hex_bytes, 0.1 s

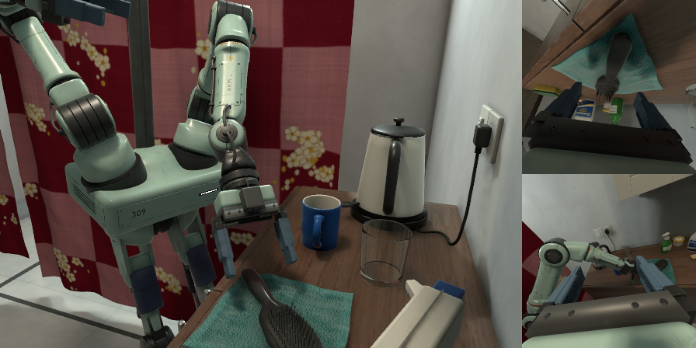R -259 -53 708, 96 28 -5, -10 17 -98, 94. L 1 329 527, 26 73 -63, 92 1 39, 94. Camera 400, 0 32 95, 100 0 0

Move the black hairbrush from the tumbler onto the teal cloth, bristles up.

8008008008008008000007CE80378B800800800002
